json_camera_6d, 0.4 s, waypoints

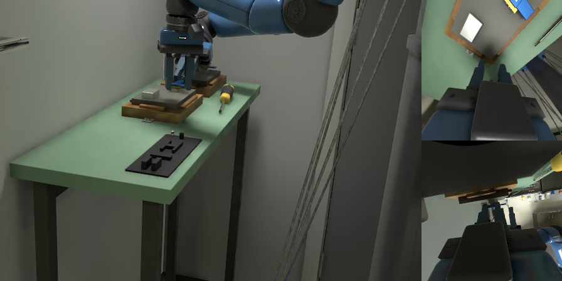R -73 -161 1435, -27 72 -63, 96 15 -25, 15. L -73 -128 1269, -7 94 32, 97 -1 23, 33. Base. Camera 376, 6 -95 -32
{"right": {"position": [-0.073, -0.161, 1.435], "rotation": [0.084, 0.673, 0.735, 0.958, 0.148, -0.246], "gripper": 0.015}, "left": {"position": [-0.073, -0.128, 1.269], "rotation": [-0.223, -0.332, 0.917, 0.972, -0.009, 0.233], "gripper": 0.033}, "base": [0.000, 0.000, 0.000]}

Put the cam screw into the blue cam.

{"right": {"position": [-0.073, -0.161, 1.435], "rotation": [0.085, 0.672, 0.735, 0.958, 0.147, -0.246], "gripper": 0.010}, "left": {"position": [-0.074, -0.089, 1.187], "rotation": [-0.590, -0.298, 0.750, 0.804, -0.141, 0.577], "gripper": 0.024}, "base": [0.000, 0.000, 0.000]}
